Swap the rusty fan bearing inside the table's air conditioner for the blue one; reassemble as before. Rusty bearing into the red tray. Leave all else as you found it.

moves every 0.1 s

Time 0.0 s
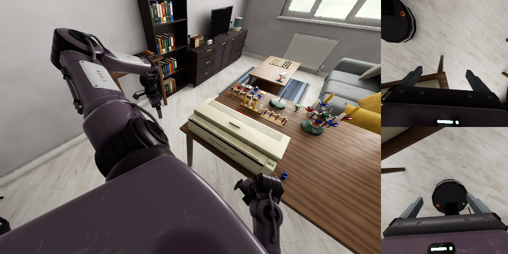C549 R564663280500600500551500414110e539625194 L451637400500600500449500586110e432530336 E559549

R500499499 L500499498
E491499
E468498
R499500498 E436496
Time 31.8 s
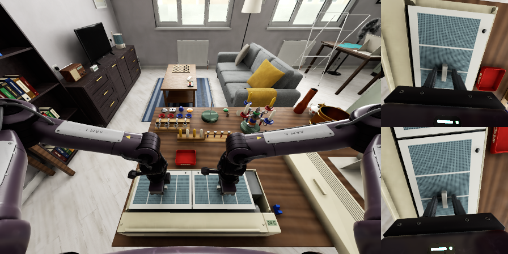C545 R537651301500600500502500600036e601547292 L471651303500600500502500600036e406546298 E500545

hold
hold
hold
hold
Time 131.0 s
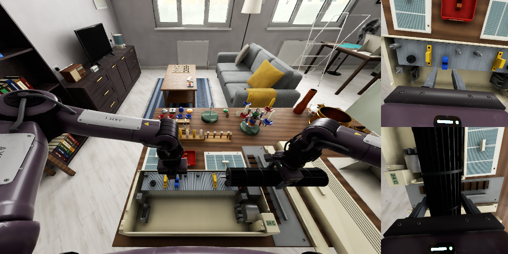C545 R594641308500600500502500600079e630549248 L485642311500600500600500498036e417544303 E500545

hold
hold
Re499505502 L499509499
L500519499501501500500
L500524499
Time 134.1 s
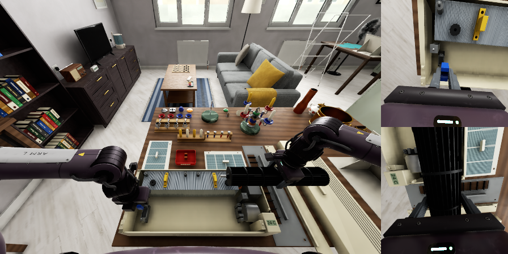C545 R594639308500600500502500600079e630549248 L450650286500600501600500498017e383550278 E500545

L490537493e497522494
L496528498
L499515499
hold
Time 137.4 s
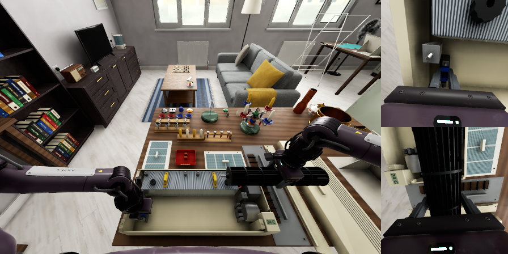C545 R594639309500600500502500600079e630549249 L447675285500600501600500498017e384565279 E500545

hold
L499507499
L499500499
L499498499
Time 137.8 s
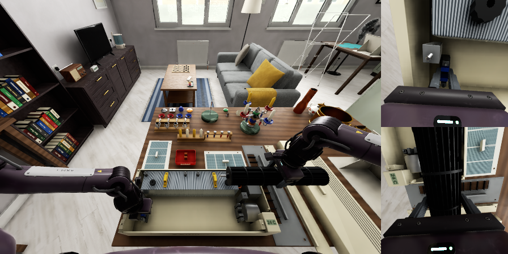C545 R594639309500600500502500600079e630548248 L448674285500600500600500498017e384565278 E500545

hold
hold
hold
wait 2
L500499499
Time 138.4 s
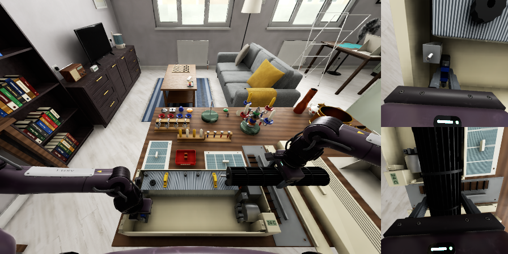C545 R594639308500600500502500600079e630549247 L448675284500600500600500498017e385565278 E500545

L500499499500500500519
hold
hold
hold
hold
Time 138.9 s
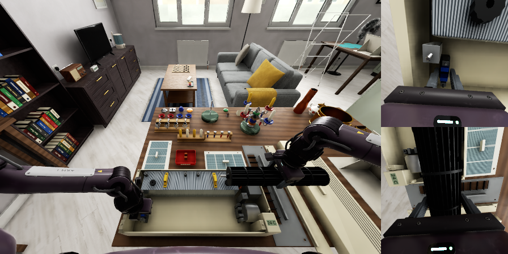C545 R594639308500600500502500600079e630549247 L448674284500600500600500498034e385565278 E500545

L499500499
R498498499 L499499499
R490494496 L499490499
R480491493 L499479499
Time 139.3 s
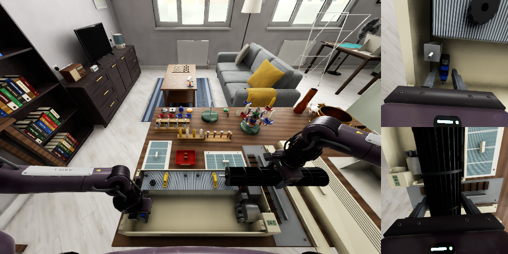C545 R591638307500600500502500600079e630548248 L448671284500600500600500498036e384564277 E500545

R466493489 L499466499
R455497486 L498457500500499500504
R449499485 L491456507500495500500
R448500485e485489536 L483461514500491500500
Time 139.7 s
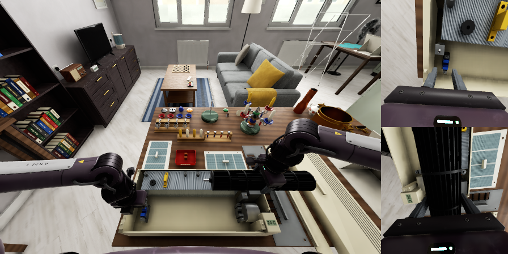C545 R572637302500600500502500600079e627546257 L445653287500600501600500503036e380557273 E500545

R449501484e481489539 L477472520500486500500
R449501484e476491542 L474482524500483500500
R449501485e471494544 L472487526500483500500
R450501485e466496544 L472488526500483500500
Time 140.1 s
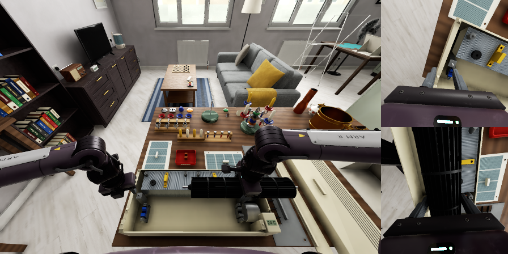C545 R550639296500600500502500600079e617542275 L435646298500600501596500527040e375552263 E500545

R450501484e460498543 L472487526500482500500
R450501484e454500541 L472487526500483500500
R450501484e451501537 L473487526500483500500
R450501484e447502533 L474487524500483500500
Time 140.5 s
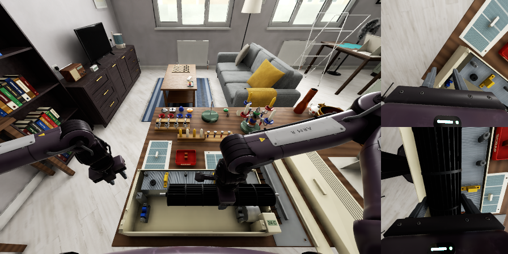C545 R528639290500600500502500600079e598542294 L423640310500600500586500552040e374551259 E500545

R450501485 L480489519500487500500
R451504485 L486492513500491501500
R458513486 L494496506500495501500
R466523488 L499498502
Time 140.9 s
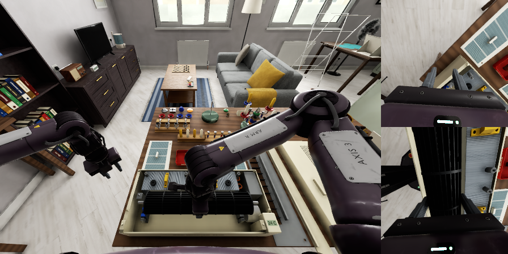C545 R508644284500600500502500600079e574546305 L418638315500600500579500562040e375550259 E500545

R481536493e472524506
R495544497e486525502
R502538499
R502527500
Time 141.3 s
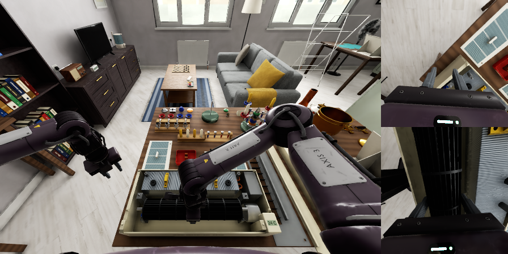C545 R504662283500600500502500600079e566557306 L418638315500600500579500562040e374550259 E500545

R502514500
hold
hold
R501498499
hold
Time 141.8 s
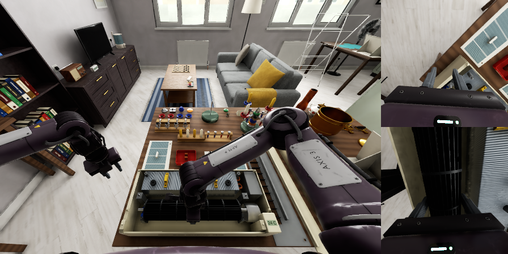C545 R504664283500600500502500600079e565560306 L418638315500600500579500561040e374550259 E500545

hold
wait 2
R502498499 L502499499
hold
L502498499
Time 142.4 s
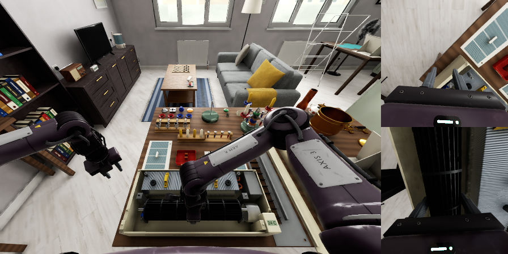C545 R504664283500600500502500600079e565560306 L418638315500600500579500561040e374550259 E500545

R501499499
hold
hold
R500500499
R500502499
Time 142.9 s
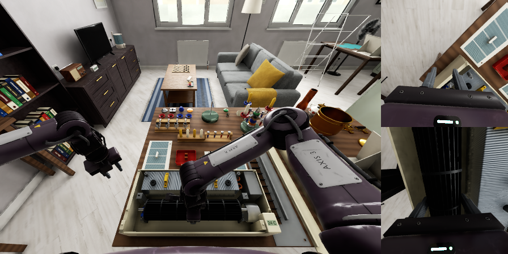C545 R504664284500600500502500600079e565560306 L418638315500600500579500561040e375550259 E500545

R501508498
R501513499
R501515499
R501515499
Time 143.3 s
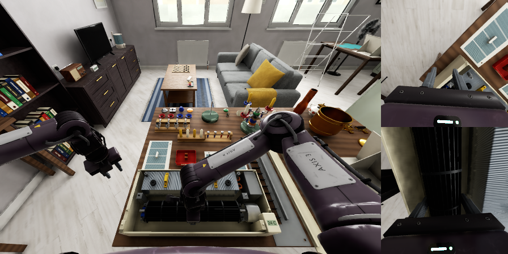C545 R504669283500600500502500600079e565563306 L418638315500600500579500561040e375550259 E500545

R501512499
R500508499
hold
R501500499
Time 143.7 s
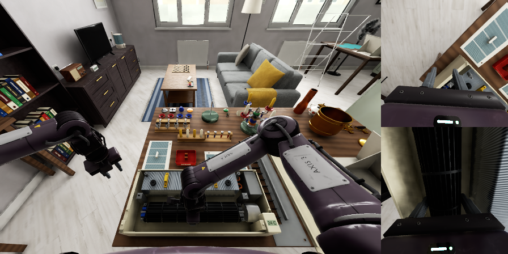C545 R504674283500600500502500600079e564566305 L418638315500600500579500561040e375550259 E500545

hold
hold
R501501499
R501503499
R501503499
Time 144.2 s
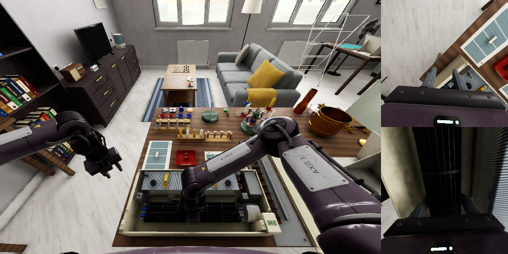C545 R504675283500600500502500600079e564567305 L418638315500600500579500561040e375550259 E500545

R501502499
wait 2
R501500499500500500490
R501500499500500500521
hold
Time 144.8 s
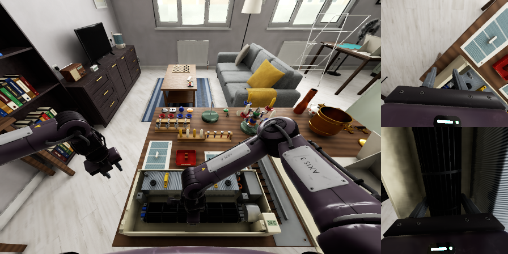C545 R504675283500600500502500600079e564567305 L418638315500600500579500561040e375550259 E500545

hold
hold
hold
hold
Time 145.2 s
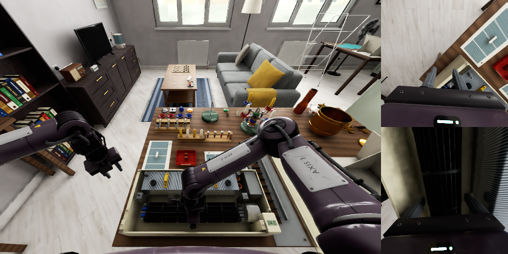C545 R504675283500600500502500600100e564567305 L418638315500600500579500561040e375550260 E500545

R500497499 L502500499500500500503
R500489499e500492502 L508500499500497500500
R501479500e503485503 L516500499500493500500
R502466499e505478503 L526501499500489500500
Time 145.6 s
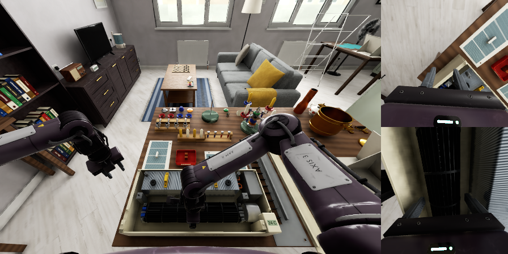C545 R504670284500600500502500600100e565564306 L421638315500600500576500565043e376550262 E500545

R502456500500500500460e508472502 L533501500500485500500e511497523
R508455507500500500460e516470500 L537502500500483500500e514494528
R516460515500500500460e525471497 L537502499501483500500e517492529
R524471524 L536502499500483500500e517492528
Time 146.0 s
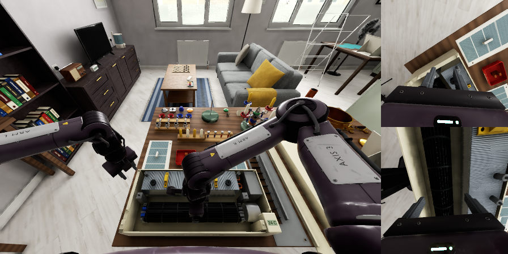C545 R508652287499600500502500600100e572551305 L436639315500600500558500581043e381547273 E500545

R530480531 L536501499500483500500
R533486534500501500460 L536502500500483500500
R534487534500501500469 L536502500500483500500e524495528
R533489535 L536502499500483500500e527492528
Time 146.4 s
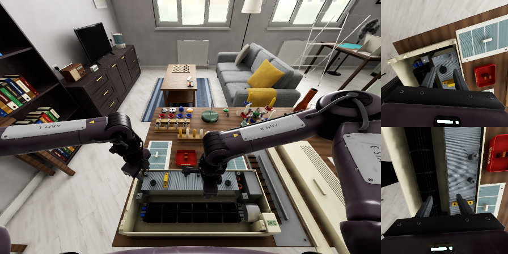C545 R521645301499600500502500600060e588544299 L451640315500600500535500594043e390546284 E500545

R532491533 L536501499500483500500
R526493526 L536502499500483500500
R518496518 L534503499500484500500
R509498509 L527502499500487499500
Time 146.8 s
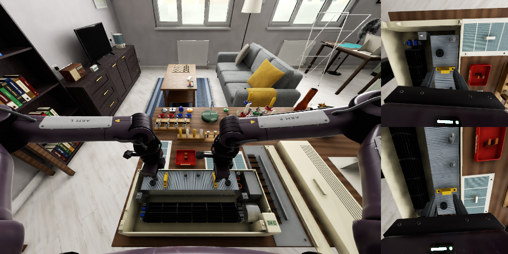C545 R531642312499600500502500600042e597541294 L465641315499600500513500599043e401546295 E500545

L518501499501491499500e515497510
L509500499501495500500e512494507
R499499499
hold
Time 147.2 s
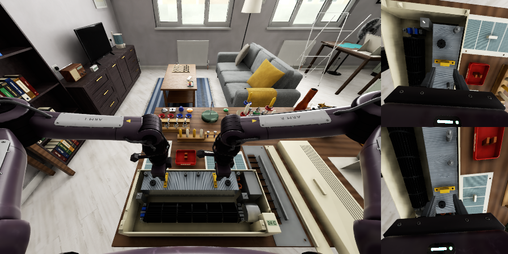C545 R533642314499600500502500600042e597541294 L472642315500600500502500600043e406545298 E500545

hold
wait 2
L500499499
L499499499
R499499499
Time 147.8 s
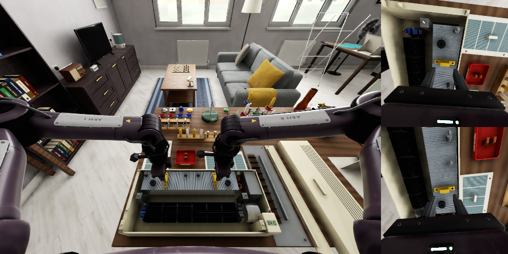C546 R533642314499600500502500600042e597541294 L472642315500600500502500600043e406545297 E500545

hold
hold
hold
R499509498 L500508499
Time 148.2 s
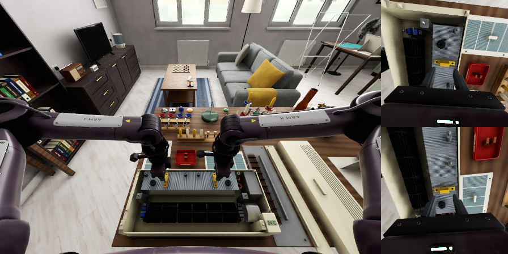C545 R533642314499600500502500600042e597541294 L472642315500600501502499600043e406545297 E500545

R499519499500499499500 L500518500
R499524499e491512507 L500525500
R499525500e492512506 L499525500500501500500
R499523499e493511505 L500523499
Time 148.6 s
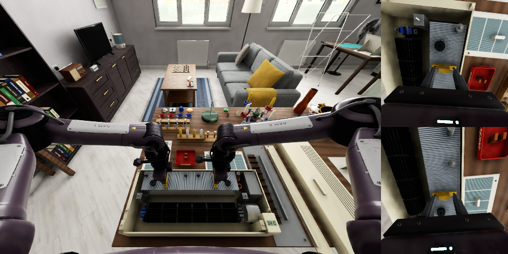C546 R532653314500600500502500600042e594546296 L471653315500600500503500600043e407550299 E500545

R500518498 L501518498
R500510498 L500510499
hold
hold
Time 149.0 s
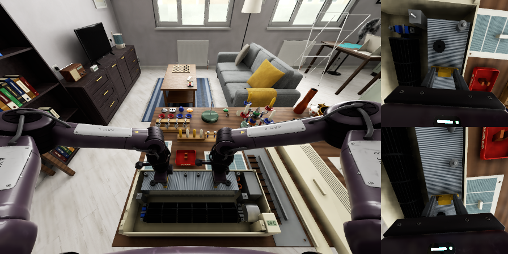C546 R532657314500600500501500600042e593549297 L472657315500600500503500600043e408553299 E500545

R500499499500500500460 L500499499500500499460
R500499499500500500460 L500499499500500499460
R500499499500500500460 L500499499500500500460
hold
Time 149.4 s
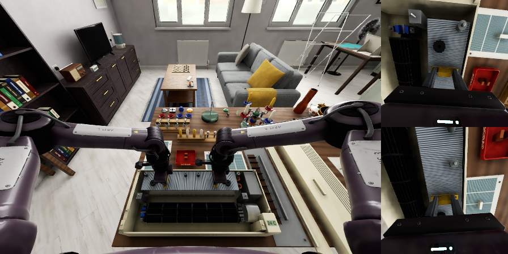C546 R532657314500600500501500600029e593549297 L472657315500600500503500600032e408553299 E500545

R501499499500500500471 L500499499500500500461
hold
hold
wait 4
R500490499 L500490499
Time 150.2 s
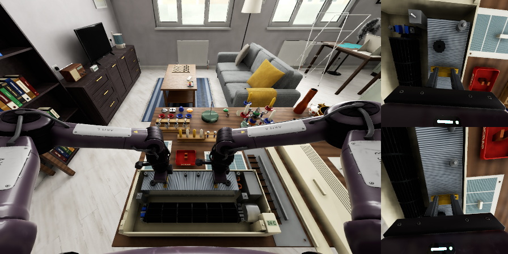C546 R532657314500600500501500600029e593549297 L472657315500600500503500600029e408553299 E500545

R500478498 L499479498
R503466495 L497467495
R508461489 L494462490
R518474477 L485473478e482485486
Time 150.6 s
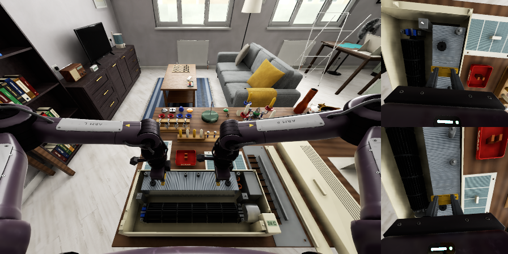C546 R534644311500600500501500600029e598543294 L470644313501600500503500600029e404547296 E500545

R528492466e529495478 L476490466
R532505462e532501475 L472503461
R532510462e530505474 L472509461
R532512463 L472513461
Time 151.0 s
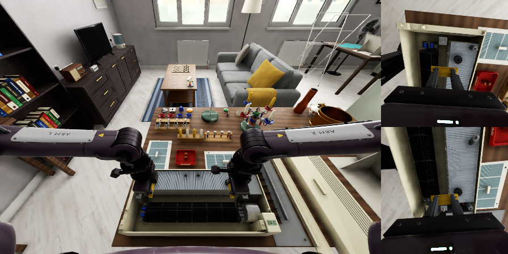C545 R546644296500600500501500600029e611542283 L458643298501600500503500600029e391546286 E500545

R531513464 L473515463
R525522469e526526469 L477523469
R519530477e519532474 L484531476
R512531487e507524487 L491530488
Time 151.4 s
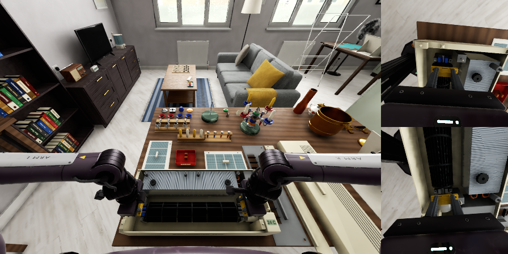C545 R557654284500600500501500600029e622552270 L449654286501600500503500600029e382553276 E500545

R504525496 L497523497500499500500
R500513499 L499513499
hold
hold
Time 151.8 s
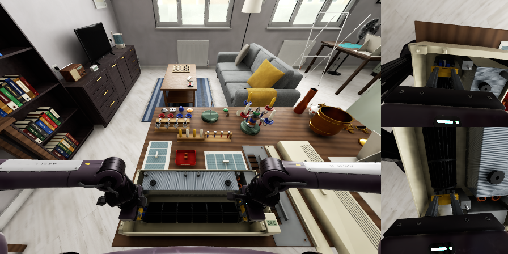C546 R558660282500600500501500600029e622556268 L448660284500600500502500600029e382556275 E500545

R500499499
hold
hold
hold
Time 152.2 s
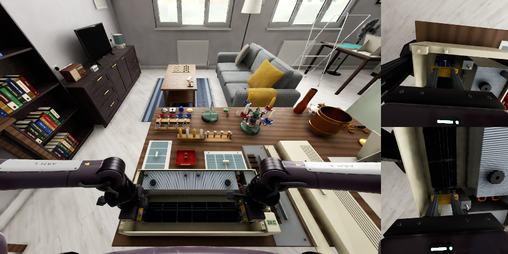C545 R558660282500600500501500600029e622556269 L448660284500600500502500600029e382556276 E500545

hold
R499501499 L501501499
R499503499e500506500 L501503500
R500507499e501508499 L501507500
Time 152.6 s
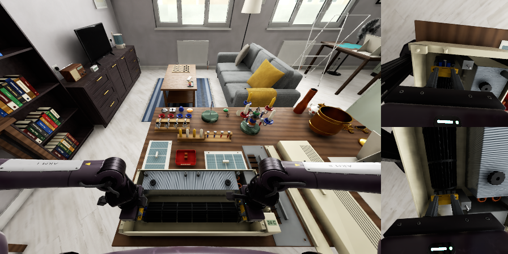C545 R558661283500600500501500600029e622557269 L448661285501600500502500600029e383556276 E500545

R501510498e500509500 L500510499e501507500
R500511499 L500511499e500509500
R500509499 L500509499e500509499
R500505499 L500505499e499506499
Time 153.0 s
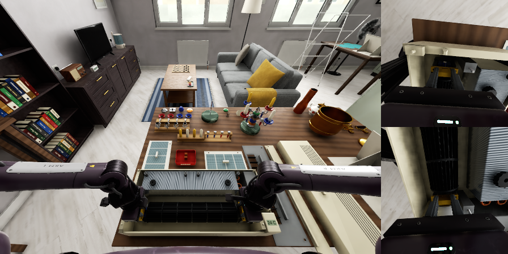C545 R558665282500600500501500600029e622560269 L448665285500600500502500600029e383560277 E500545

L500502499
hold
hold
R500503499 L500503499
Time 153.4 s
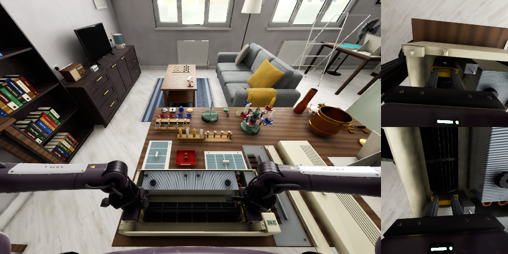C545 R558666282500600500501500600029e622560269 L448666285500600500502500600029e383560276 E500545

R500507499 L500507499
R500509499 L500509499
R500512499 L500512499
R500513499 L500514499
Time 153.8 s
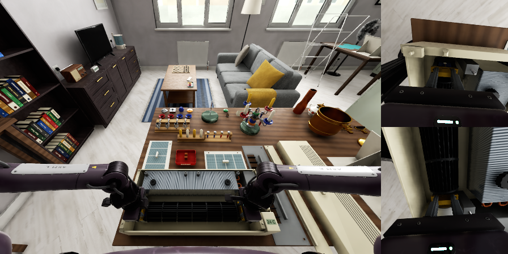C545 R558667284500600500501500600029e621561271 L448667286500600500502500600029e383561278 E500545

R500514499 L500514500
hold
hold
R500507499 L500506500
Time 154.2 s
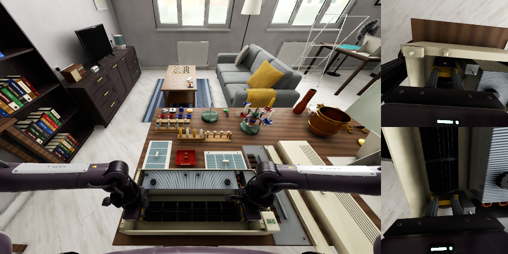C545 R558667284501600500501500600029e621561272 L448667286500600500502500600029e383561278 E500545

R500500499 L500500499
R500499499 L500498499
R500498499500501500500
hold
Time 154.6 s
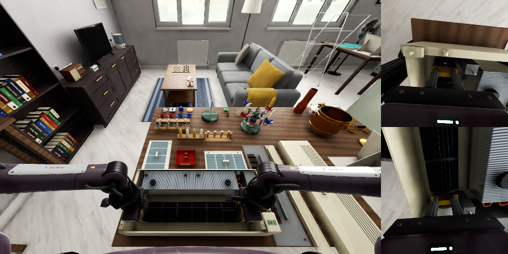C545 R558666282500600500501500600029e622560269 L448666284500600500502500600029e383561276 E500545

hold
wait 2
R500499499 L500499499
R500499499500500500513 L500499499500500500513
hold
